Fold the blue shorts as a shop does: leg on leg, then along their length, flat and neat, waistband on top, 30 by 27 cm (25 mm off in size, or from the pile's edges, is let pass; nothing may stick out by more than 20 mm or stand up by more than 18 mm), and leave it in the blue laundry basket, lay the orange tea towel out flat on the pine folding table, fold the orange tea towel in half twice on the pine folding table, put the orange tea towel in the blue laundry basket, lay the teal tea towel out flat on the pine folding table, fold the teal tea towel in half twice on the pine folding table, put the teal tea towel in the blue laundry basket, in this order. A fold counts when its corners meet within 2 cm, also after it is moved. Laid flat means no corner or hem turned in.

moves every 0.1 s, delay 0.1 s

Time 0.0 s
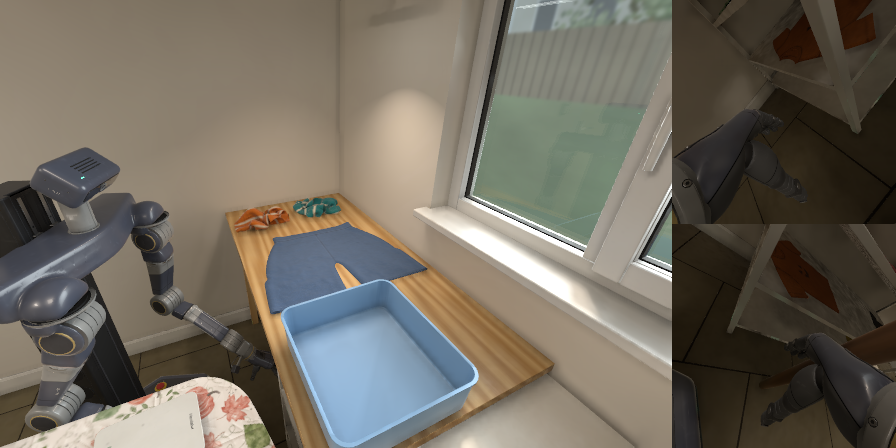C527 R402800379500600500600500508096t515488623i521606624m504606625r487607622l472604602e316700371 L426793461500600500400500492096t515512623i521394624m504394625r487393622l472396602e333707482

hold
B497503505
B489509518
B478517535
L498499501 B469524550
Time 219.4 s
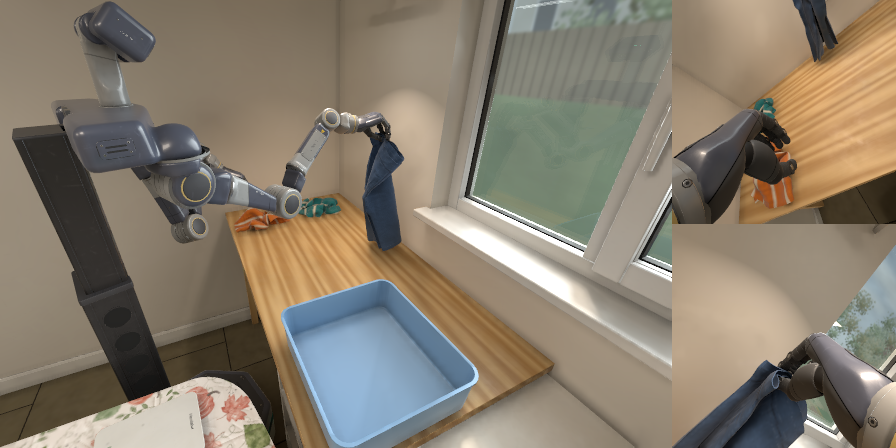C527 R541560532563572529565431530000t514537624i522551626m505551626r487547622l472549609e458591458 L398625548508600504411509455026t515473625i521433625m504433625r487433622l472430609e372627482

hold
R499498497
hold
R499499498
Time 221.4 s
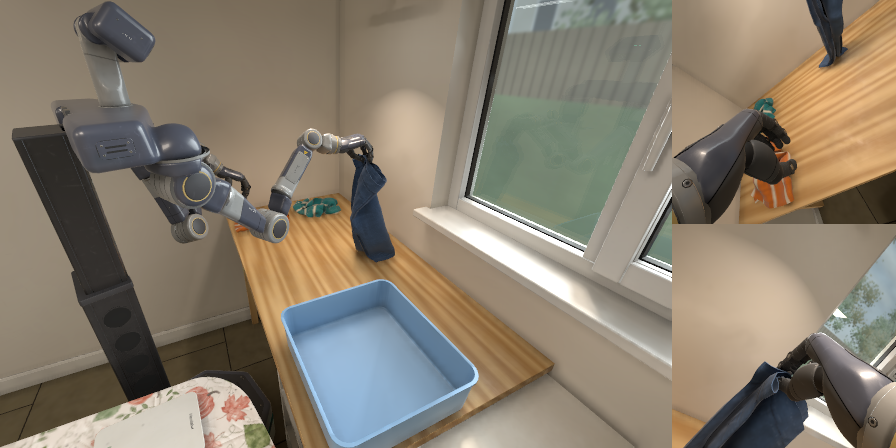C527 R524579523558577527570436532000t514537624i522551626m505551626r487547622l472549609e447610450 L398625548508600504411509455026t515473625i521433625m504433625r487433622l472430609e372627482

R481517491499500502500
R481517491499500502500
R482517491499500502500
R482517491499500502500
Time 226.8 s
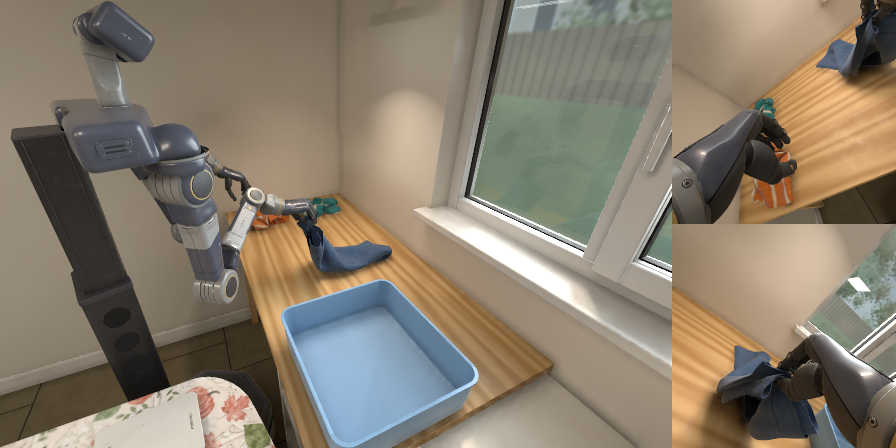C527 R475631502544588520580452536000t514538624i522551626m505551626r487547622l472549609e418632411 L398625548508600504411509455026t515473625i521433625m504433625r487433622l472430609e372627482

R484516493499500501500
R483516494499500502500
R484516494499500502500
R485516494
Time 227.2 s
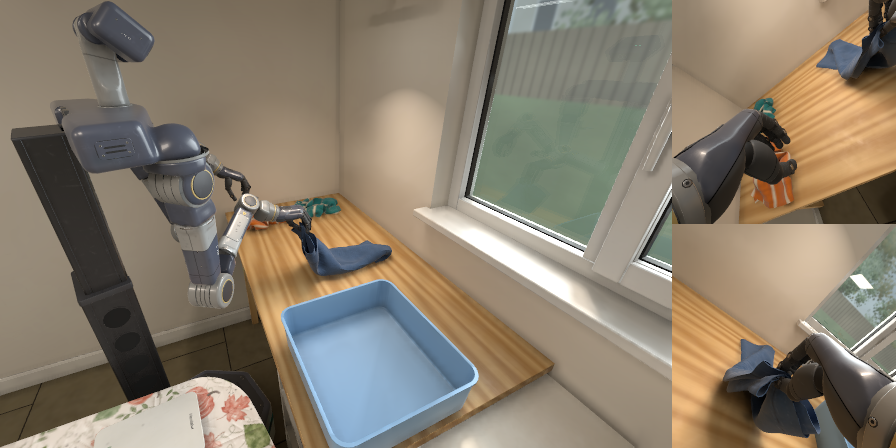C527 R469638500542589519581454537000t514537624i522551626m505551626r487547622l472549609e417632407 L398625548508600504411509455026t515473625i521433625m504433625r487433622l472430609e372627482

R484516494499500502500
R484515494
R484516494499500502500
R484516495
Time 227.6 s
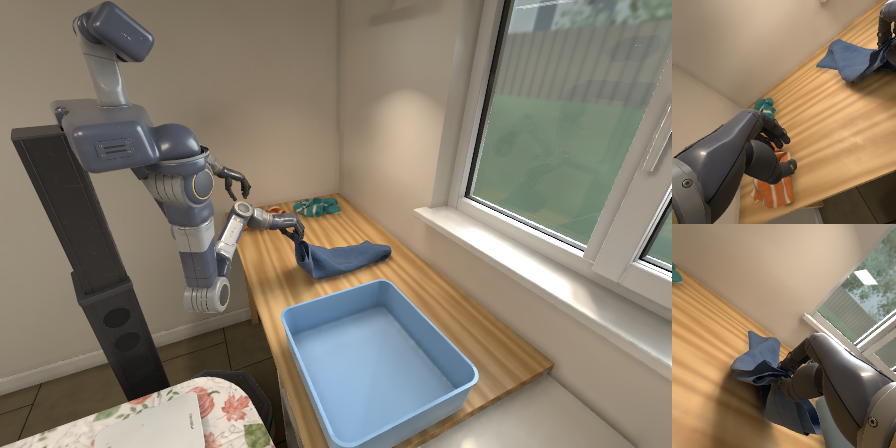C527 R461646498540590518582456537000t514538624i522551626m505551626r487547622l472549609e415632401 L398625548508600504411509455026t515473625i521433625m504433625r487433622l472430609e372627482

R484516495499500502500
R484516495
R484516496499500502500
R484516496
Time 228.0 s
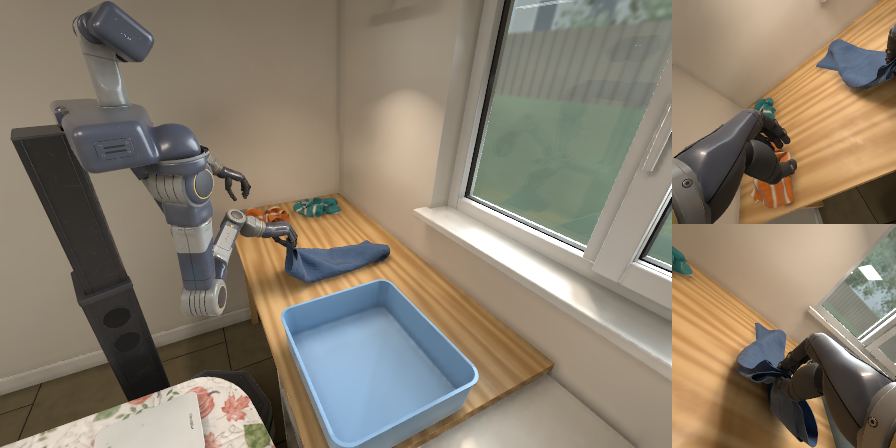C527 R454654496538591517583459538000t514538624i522551626m505551626r487547622l472549609e415632399 L398625548508600504411509455026t515473625i521433625m504433625r487433622l472430609e372627482

R484516495499500502500
R484516495
R484516496499500502500
R484516497
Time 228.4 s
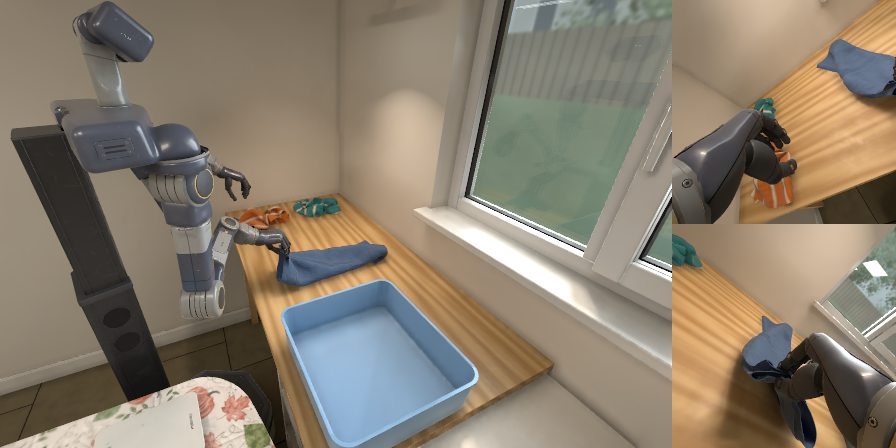C527 R447661495536592516584461538000t514538624i522551626m505551626r487547622l472549609e415632397 L398625548508600504411509455026t515473625i521433625m504433625r487433622l472430609e372627482

R484516497499499502500
R484516496
R484516496499500502500
R484516496
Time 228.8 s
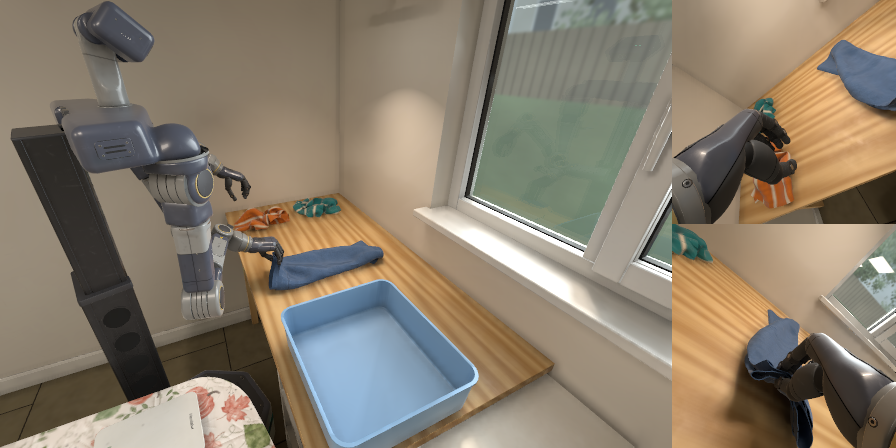C527 R441668494534593515584463539000t514538624i522551626m505551626r487547622l472549609e416632397 L398625548508600504411509455026t515473625i521433625m504433625r487433622l472430609e372627482

R484516497500500502500
R485515497499500502500
R491508498
R497502499500500501500
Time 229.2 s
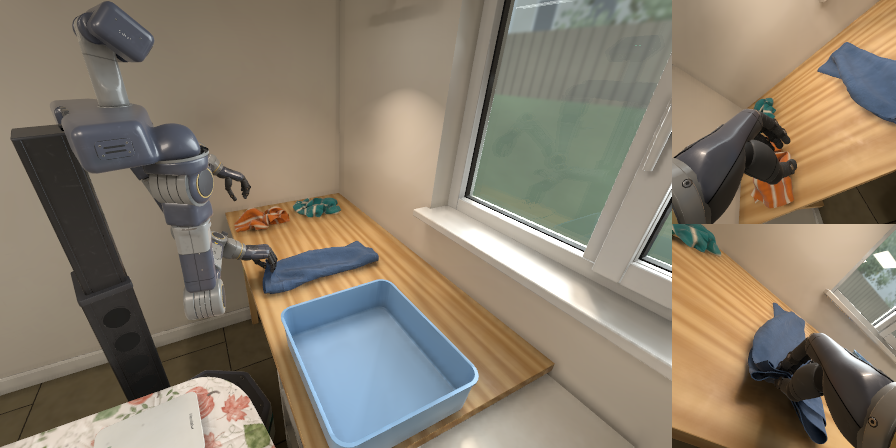C527 R434675492531594514585466539000t514538624i522551626m505551626r487547622l472549609e417632399 L398625548508600504411509455026t515473625i521433625m504433625r487433622l472430609e372627482

hold
hold
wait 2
R499500500
R499500501
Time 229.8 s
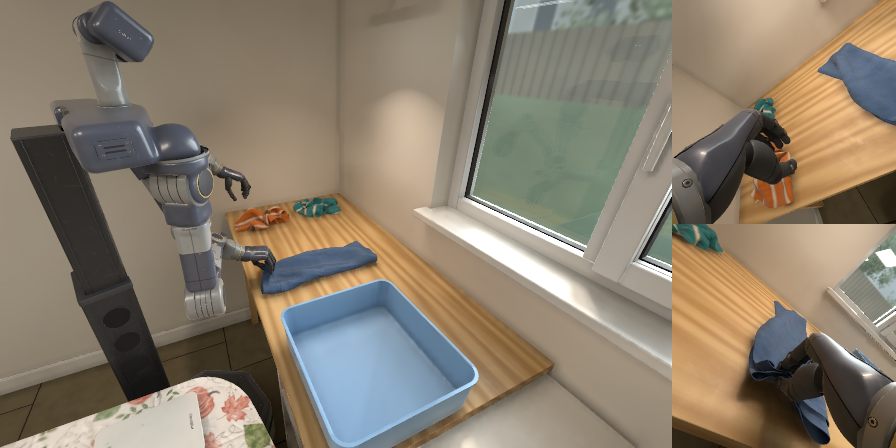C527 R434676492531594514586466539000t514538624i522551626m505551626r487547622l472549609e417632399 L398625548508600504411509455026t515473625i521433625m504433625r487433622l472430609e372627482

hold
hold
hold
hold
R500498499499500501500t504527488i498484493m500494496r500503500l500502501
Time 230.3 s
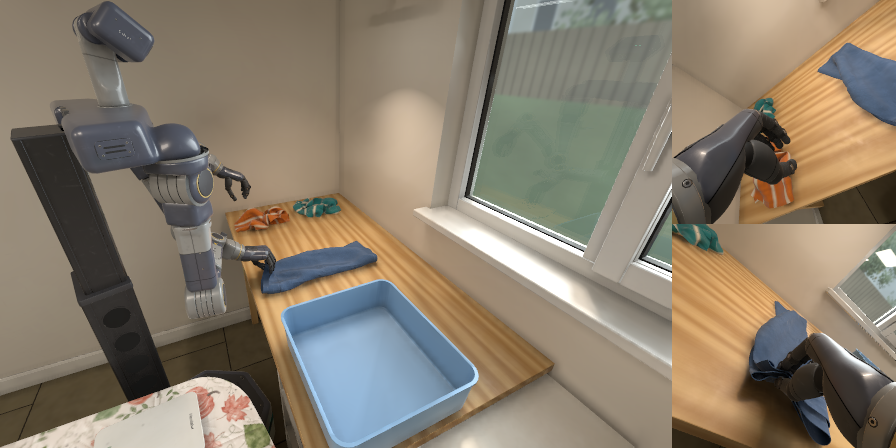C527 R434676493531594514586466539000t514538624i522551626m505551626r487547622l472549609e417632399 L398625548508600504411509455026t515473625i521433625m504433625r487433622l472430609e372627482

R499497499499500503500t502508496i499500499m499507499r499510501l498511502
R499498499t501485501i501519501m499517500r498529502l498523501
Rt502477501i503522500m500520500r499530501l501526499
Rt501475501i502521499m500515500r501519499l502518499
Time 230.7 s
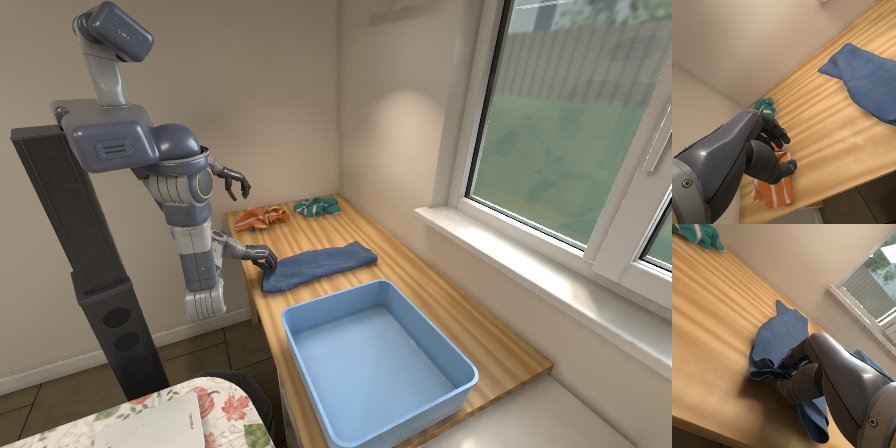C527 R433675493528595513586469540023t515528625i521566627m504565626r486571624l470570611e417632399 L398625548508600504411509455026t515473625i521433625m504433625r487433622l472430609e372627482

Rt501487499i500512498m500512499r502507498l502509499
Rt500497499i500505499m500507500l501504499
hold
hold
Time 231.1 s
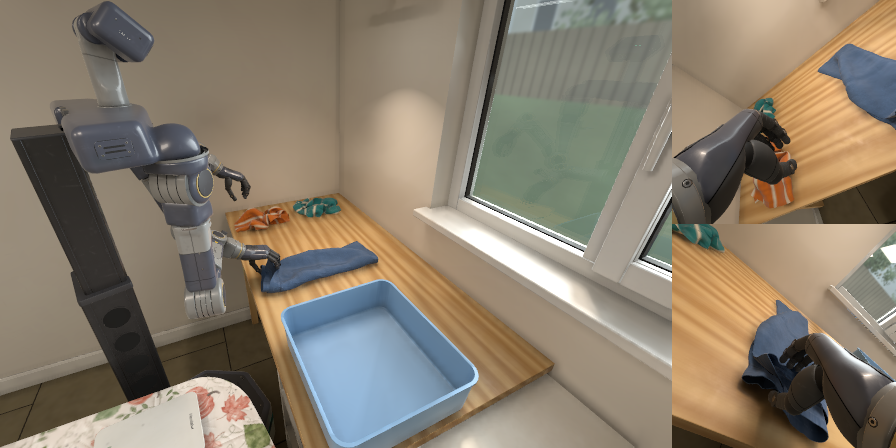C527 R434675493528595513586469540047t515516624i521578625m504577625r488578622l473579609e417632399 L398625548508600504411509455026t515473625i521433625m504433625r487433622l472430609e372627482

hold
hold
hold
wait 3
R501492499499500502500 L506506492499501500500t500502500i500498500m500498500r500498500l501498500
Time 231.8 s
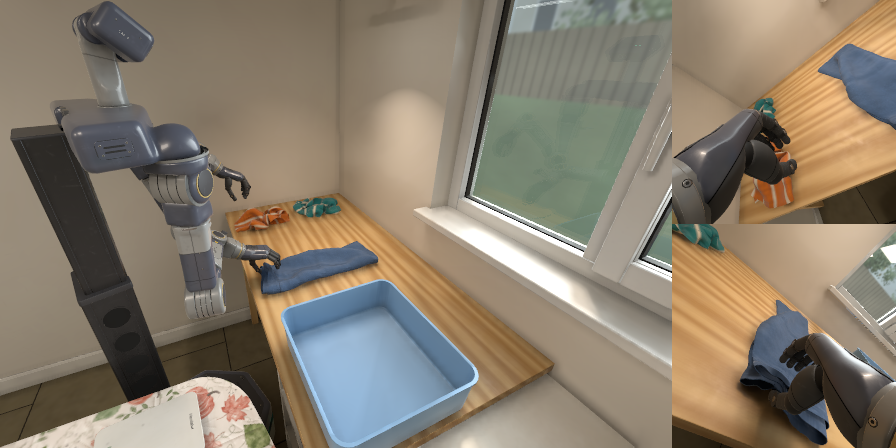C527 R434675493528595513586469540047t515516624i521578625m504577626r488578622l473580609e417632399 L398625548508600504411509455026t515473625i521433625m504433625r487433622l472430609e372627482

R502484498498500503500 L511513485499502500500t500510500i500490500m500490500r500490500l501491500
R502482496498500504500 L512516482499503500500t500510500
R502484495498500504500 L512515482499503500500l500493500
R502487495499499504500 L512516483499502500500
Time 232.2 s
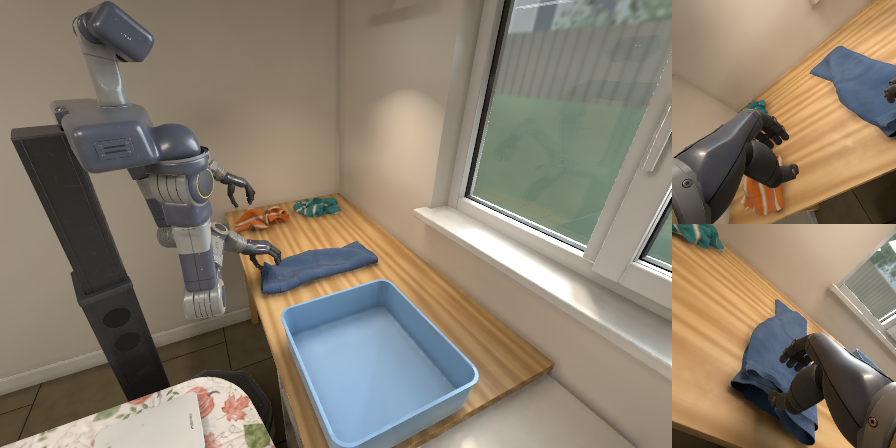C527 R434668492523597510588475540047t515516624i521578625m504577626r488578622l473580609e416632398 L403631541507600501409507458044t515482625i521424625m504423625r487423622l473422609e357631477

R503490494499498504500 L512516484499502500500
R503491491500498504500 L511516485498503500500
R503491488500497504500 L511517485498503499500
R504492486500497504500 L511518484498502499500
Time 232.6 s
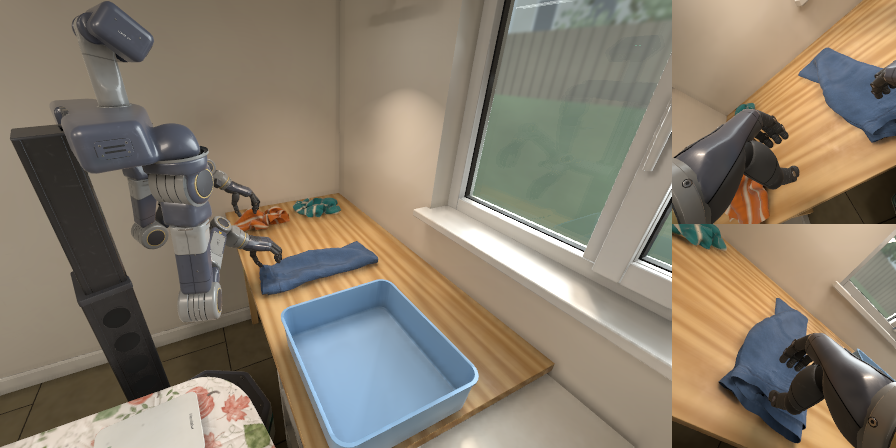C527 R435664488516598510588481544047t515516624i521578625m504577626r488578622l473580609e415631393 L409639534507600499408506462046t515483625i521423625m504423625r487423622l473421609e331631485

R504493485500498503500 L510518483498502500500
R504495484500498503500 L511517483498502499500
R505497483500497504500 L511517483498503499500
R505499482500497504500 L511516483
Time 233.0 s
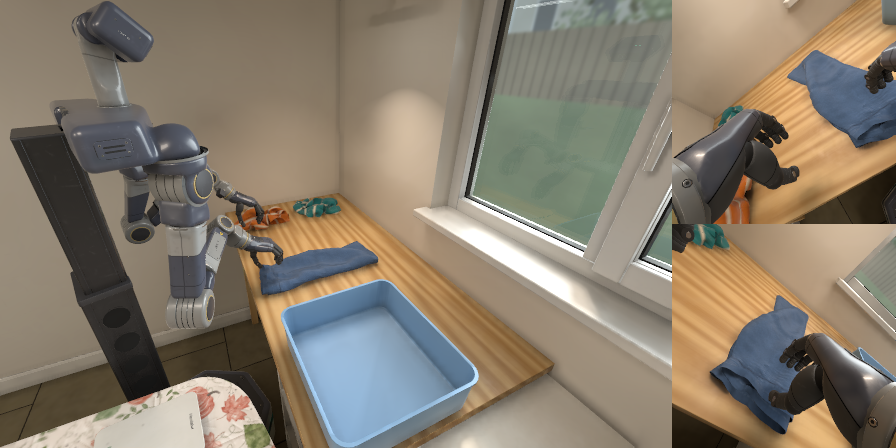C527 R437662481510599511587486547047t515516624i521578625m504577626r488578622l473580609e412629385 L413647527507600495407505465046t515483625i521423625m504423625r487423622l473421609e322629489

R505500481500497504500 L511516483499503499500
R506500480500497504500 L511516483499503499500
R506500478500497504500 L512515483498503499500
R507500476500497505500 L512515483498503499500
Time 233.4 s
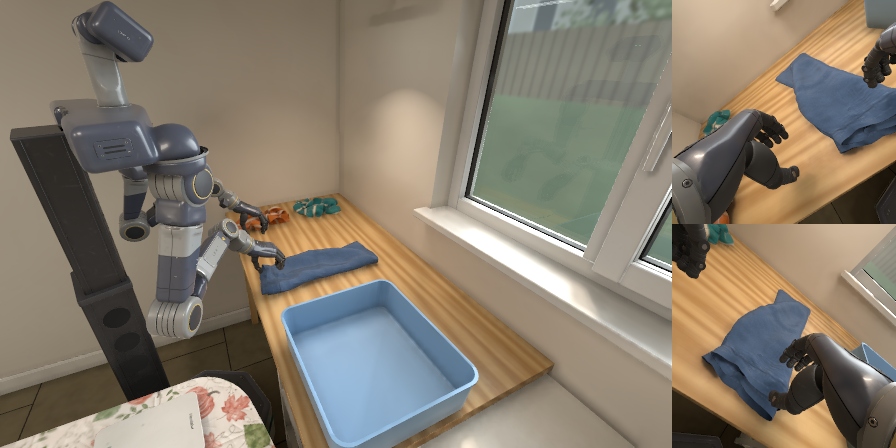C527 R439662473503599511585492552047t515516624i521578625m504577626r488578622l473580609e408625375 L418654520508599493405505469046t515483625i521423625m504423625r487423622l473421609e320628490

R507499477500497504500 L511514484499503499500
R504499485 L506509490500502500500
L502502496
R500500500500500500500
